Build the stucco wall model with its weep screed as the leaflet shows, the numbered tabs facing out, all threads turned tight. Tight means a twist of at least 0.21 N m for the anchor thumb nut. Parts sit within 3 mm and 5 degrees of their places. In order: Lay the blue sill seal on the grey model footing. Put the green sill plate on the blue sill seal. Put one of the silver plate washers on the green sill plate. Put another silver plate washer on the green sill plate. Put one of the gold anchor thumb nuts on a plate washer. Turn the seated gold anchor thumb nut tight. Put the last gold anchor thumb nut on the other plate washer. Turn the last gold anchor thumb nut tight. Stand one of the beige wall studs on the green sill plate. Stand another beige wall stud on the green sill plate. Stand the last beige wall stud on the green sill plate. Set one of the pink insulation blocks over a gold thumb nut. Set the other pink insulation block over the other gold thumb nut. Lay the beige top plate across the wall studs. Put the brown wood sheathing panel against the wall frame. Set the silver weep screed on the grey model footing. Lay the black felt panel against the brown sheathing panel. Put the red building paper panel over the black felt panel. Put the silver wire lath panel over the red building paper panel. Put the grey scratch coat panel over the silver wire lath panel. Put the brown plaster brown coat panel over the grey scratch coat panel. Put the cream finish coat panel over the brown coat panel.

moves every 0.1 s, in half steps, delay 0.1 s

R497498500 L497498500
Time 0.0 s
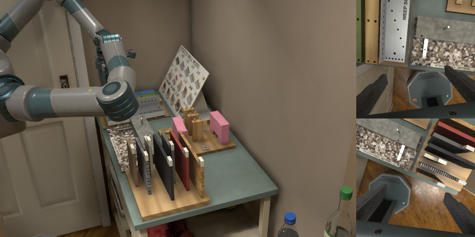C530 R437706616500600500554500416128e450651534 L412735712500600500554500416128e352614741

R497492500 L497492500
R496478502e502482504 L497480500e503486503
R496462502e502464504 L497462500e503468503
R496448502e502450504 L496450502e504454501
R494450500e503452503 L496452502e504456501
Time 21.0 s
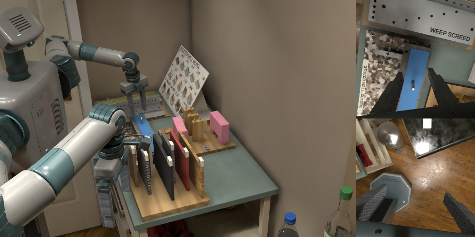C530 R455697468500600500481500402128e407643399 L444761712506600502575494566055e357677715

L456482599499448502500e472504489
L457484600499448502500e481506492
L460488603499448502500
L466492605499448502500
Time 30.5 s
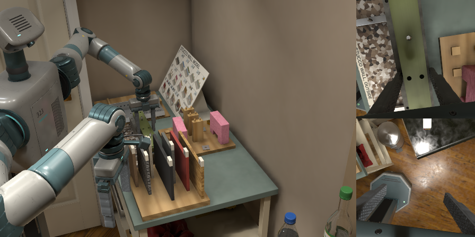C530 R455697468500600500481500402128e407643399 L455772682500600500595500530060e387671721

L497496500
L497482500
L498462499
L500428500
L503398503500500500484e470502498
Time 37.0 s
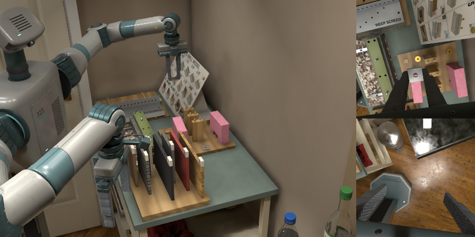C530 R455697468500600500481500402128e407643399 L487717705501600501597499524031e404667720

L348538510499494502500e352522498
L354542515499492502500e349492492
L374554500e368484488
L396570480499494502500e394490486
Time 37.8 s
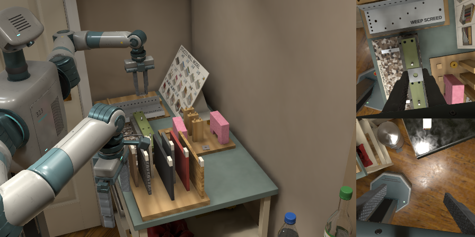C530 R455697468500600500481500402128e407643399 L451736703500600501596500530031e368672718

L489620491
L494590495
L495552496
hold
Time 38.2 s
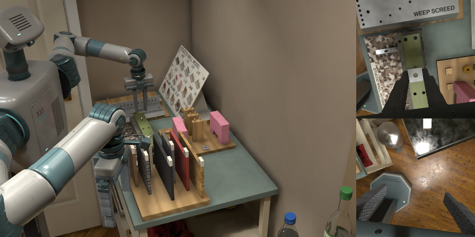C530 R455697468500600500481500402128e407642399 L449756701499600500595501530031e367674718

hold
hold
hold
L498504499
L500510500
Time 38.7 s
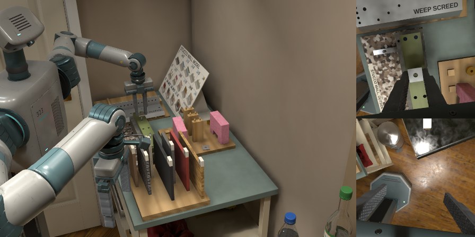C530 R455697468500600500481500402128e407643399 L449759700500600500595500530031e368674718

L500518500500498500500
L500524500
L497532500
L497538500501500498500e510510501
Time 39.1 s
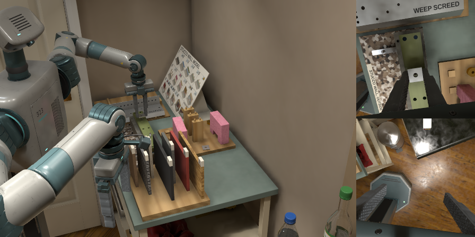C530 R455697468500600500481500402128e407643399 L449762701500600500595500531031e369673718

L496530499e506510500
L497518497
hold
L498500499
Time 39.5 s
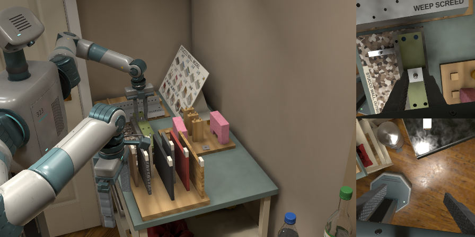C530 R455697468500600500481500402128e407643399 L449767701500600500595500531031e370675718

hold
hold
L498500499500500500511
hold
hold
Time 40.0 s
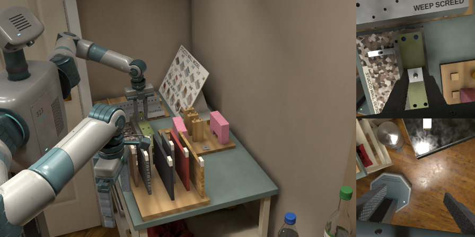C530 R455697468500600500481500402128e407643399 L449767701500600501595500531036e370675718

hold
L498492499
L498480499
L506464492
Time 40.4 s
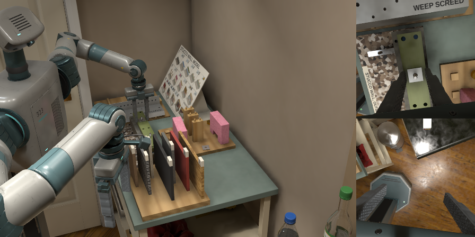C530 R455697468500600500481500402128e407642399 L449767701500600501595500531042e370674718

L521450481
L544438464500500500503
L568426448e576490512
L590426437500502500500e605490513
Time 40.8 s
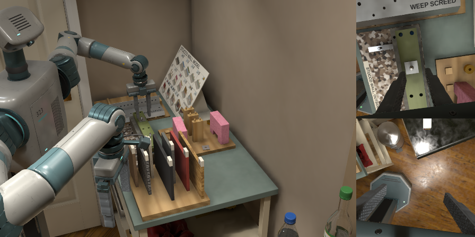C530 R455697468500600500481500402128e407642399 L453760698500600500595500531045e372673719

L606434430e624486511
L618448429500506500500e645478505
L625464427500510500500
L629476429500514500500
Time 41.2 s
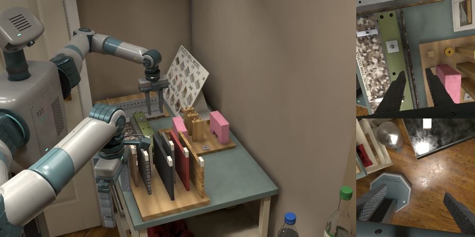C530 R455697468500600500481500402128e407643399 L469750687500600500596500529045e389671721

L629484429500514500500
L631490430498514499500
L632492428500514497500
L633496430500516497500
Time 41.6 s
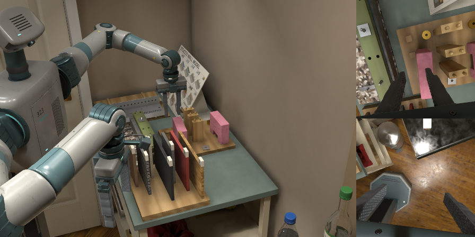C530 R455697468500600500481500402128e407643399 L489748677499600500597501522045e414666718

L633500430500516497500
L628514436500512500500e644476433
L622534443500508500500e631486433
L603562456e614496434
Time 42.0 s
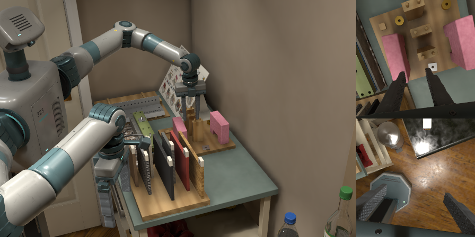C530 R455697468500600500481500402128e407642399 L510749667499600500599501515045e436662710

L578592470e593516443
L551618483e571532450
L528632492e558542457
L513622498
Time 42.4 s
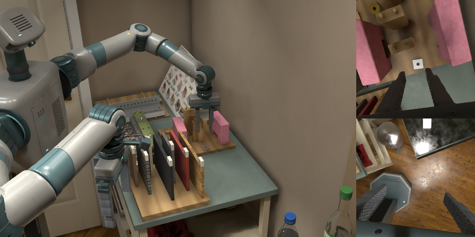C530 R455697468500600500481500402128e407643399 L523763662499600500599501514045e453663701

L503598500
L498566499500500497500
L497536500
hold
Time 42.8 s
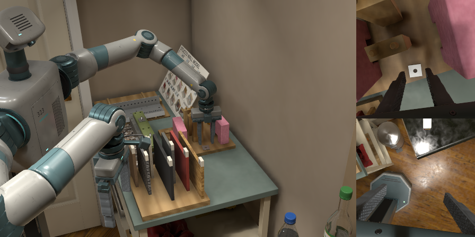C530 R455697468500600500481500402128e407642399 L524778661499600500599501514045e458669696

hold
hold
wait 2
L497506500
L496514502500502500500
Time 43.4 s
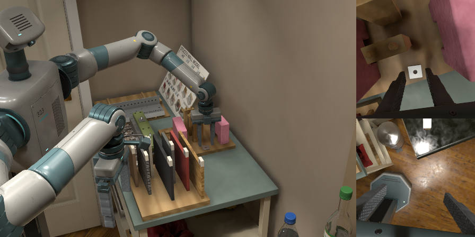C530 R455697468500600500481500402128e407642399 L524780661500600500599500514045e458670696

L496524502
L496528502
L499522502
hold
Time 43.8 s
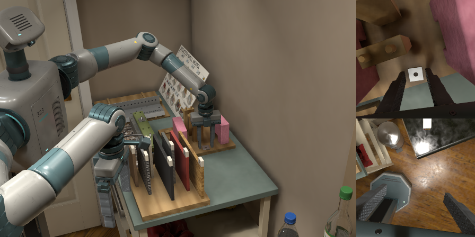C530 R455697468500600500481500402128e407642399 L524783662500600500599500513045e459671695

hold
hold
L498498499501500498460
L498498499500500500460
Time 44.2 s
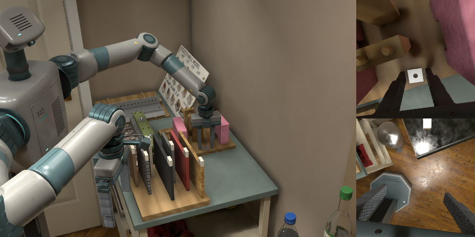C530 R455697468500600500481500402128e407642399 L524784662500600500599500513045e459672695

L498498499500500500467
hold
L497496500
L497482500
L497462500
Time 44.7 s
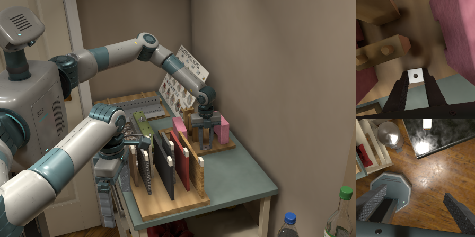C530 R455697468500600500481500402128e407642399 L524784662500600500599500513031e459672695

L496426499
L490394499500496500500
L480370499500494500500e462452533
Re504504501 L465360501500490500500e450450537
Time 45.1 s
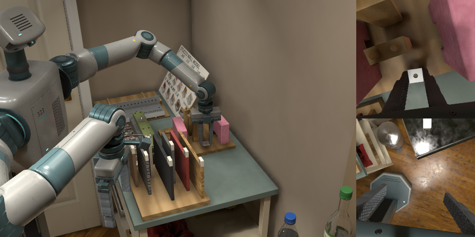C530 R455697468500600500481500402128e407642399 L524776662500600500599500513031e457669697

L441366502500490500500
L415380504500488500500
L388408505500488500500
L369434506499488502500
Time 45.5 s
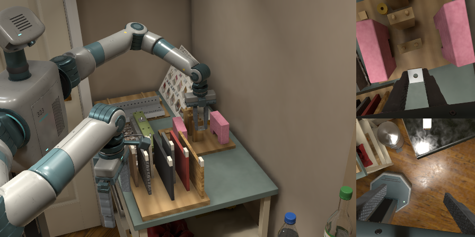C530 R455697468500600500481500402128e407643399 L517756662501600500598499518031e447662705

L356466506500488503500
L350490504500488503500
L348510500500488503500
L348524497499488502500
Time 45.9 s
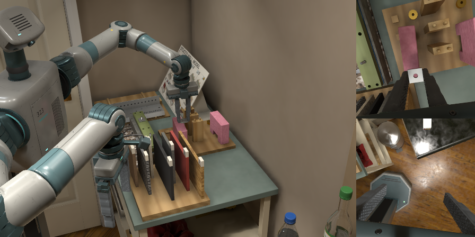C530 R455697468500600500481500402128e407643399 L496748663501600500597499524031e429663713

L349534495499490502500
L355538495e394526520
L376536494500496500500
L405530495
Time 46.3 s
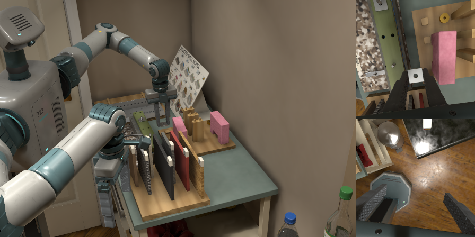C530 R455697468500600500481500402128e407643399 L474753663501600500595499530031e412666719

L439530495
L466530497
L486522498
hold
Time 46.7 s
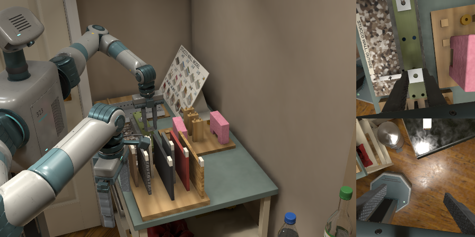C530 R455697468500600500481500402128e407643399 L462758663501600501595499531031e403668720

L497504500
hold
hold
hold
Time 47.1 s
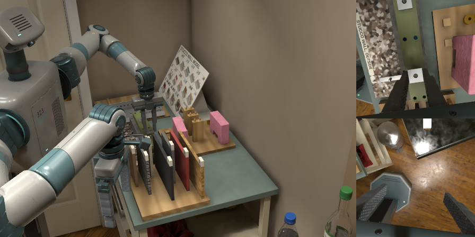C530 R455697468500600500481500402128e407643399 L461760663501600500595499531031e403668720

L498502499
L498508499
L497514500
L497522500500498500500
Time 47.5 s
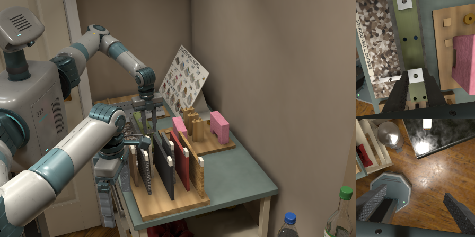C530 R455697468500600500481500402128e407643399 L461761663501600500595499531031e403668720

L497532500499498502500
L498538499
L498532499
hold
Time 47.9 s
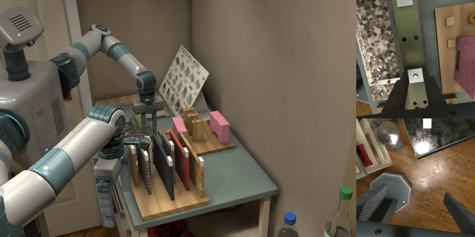C530 R455697468500600500481500402128e407643399 L461766663500600500595500531031e405668720

hold
hold
hold
hold
L497498500500500500511
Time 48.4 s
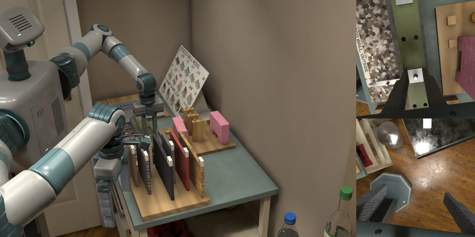C530 R455697468500600500481500402128e407643399 L461767663500600500595500531031e406668720

hold
hold
hold
L498496499
L498482499
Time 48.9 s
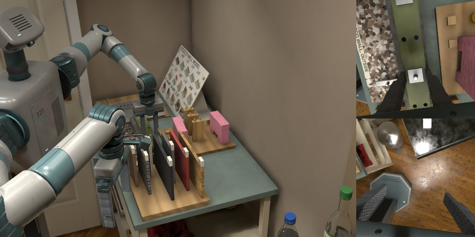C530 R455697468500600500481500402128e407643399 L461767663500600500595500531042e406668720

L503464500500500500503
L522436505
L545416512
L577412524500498500500
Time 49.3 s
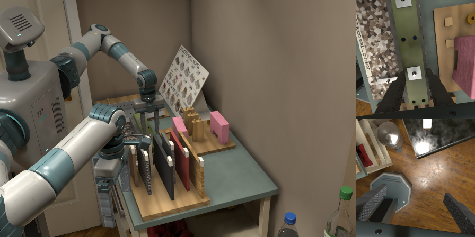C530 R455697468500600500481500402128e407643399 L463762663500600500595500531045e405668720

L603420533500494500500
L624432540500492500500
L631442546500490500500
L633446553500490500500
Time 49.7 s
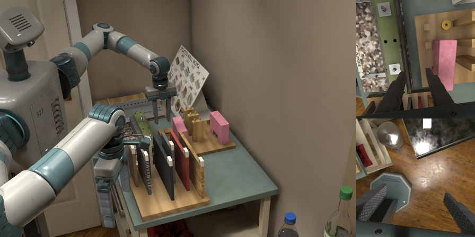C530 R455697468500600500481500402128e407643399 L478750668499600499594501534045e410666719

L632450557501488498500
L631454562501488498500
Re503500503 L632462565501488498500e588474470
L628478575501488498500e588476467
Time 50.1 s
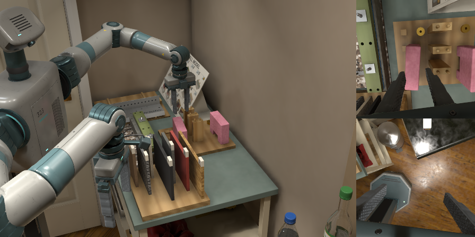C530 R455697468500600500481500402128e407643399 L499743677499600499592501540045e422664716

L622494588501488498500e585478465
L608514602503488497500e577486465
L594532612503488497500
L578554619504488498500
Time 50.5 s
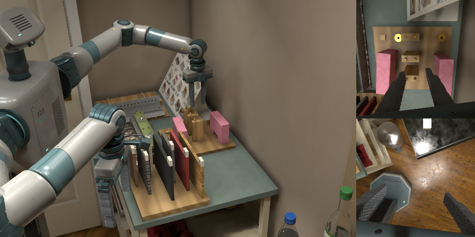C530 R455697468500600500481500402128e407643399 L518742690499600499589502545045e435661711

L565570615503488497500
L553594605503488500500
L541612590503488497500
L527626567504490498500
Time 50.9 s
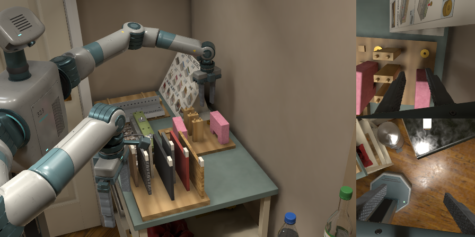C530 R455697468500600500481500402128e407643399 L529753707499600499586502551045e445662705

L516630545
L506614526
L501588514501498498500
L498552506
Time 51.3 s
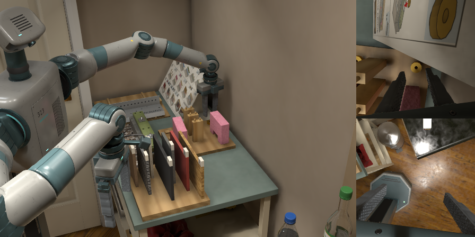C530 R455697468500600500481500402128e407643399 L532772714499600499584501554045e454671699

hold
L496508499
hold
hold
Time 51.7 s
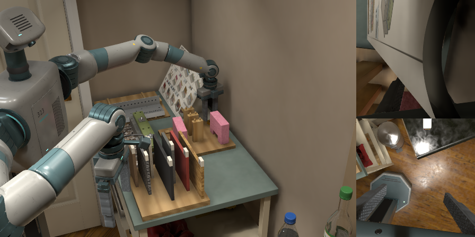C530 R455697468500600500481500402128e407643399 L532777715499600499584501555045e456675697

hold
L498508499503500500500
L497520497
L497530497
L496534499
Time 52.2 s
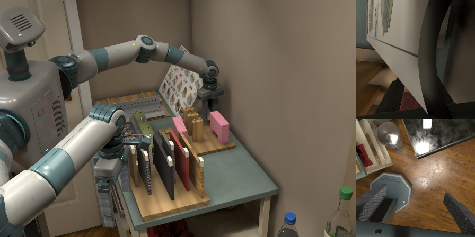C530 R455697468500600500481500402128e407643399 L532778715499600500584500555045e456675697

L497526500
hold
hold
hold
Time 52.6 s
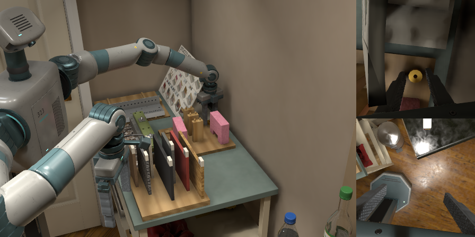C530 R455697468500600500481500402128e407643399 L532783715499600501584500555045e458678696

hold
L497496497501500498460
L497496497501500498460
L497496497500500500471
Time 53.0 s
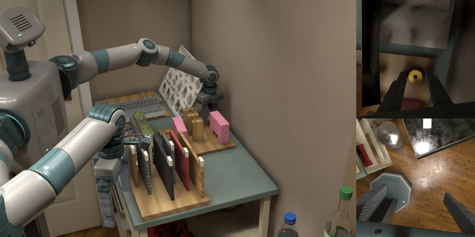C530 R455697468500600500481500402128e407643399 L532783715500600501584500555029e458678695

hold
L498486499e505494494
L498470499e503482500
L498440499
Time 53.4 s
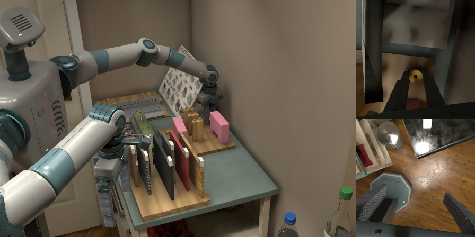C530 R455697468500600500481500402128e407643399 L532783715499600501584500555028e458678696

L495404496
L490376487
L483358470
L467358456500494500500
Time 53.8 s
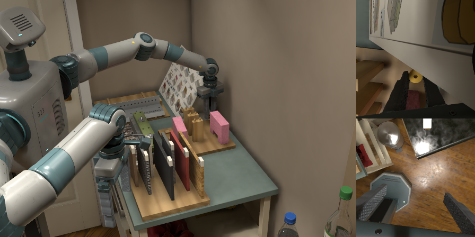C530 R455697468500600500481500402128e407643399 L532772714500600501584500555029e454671699

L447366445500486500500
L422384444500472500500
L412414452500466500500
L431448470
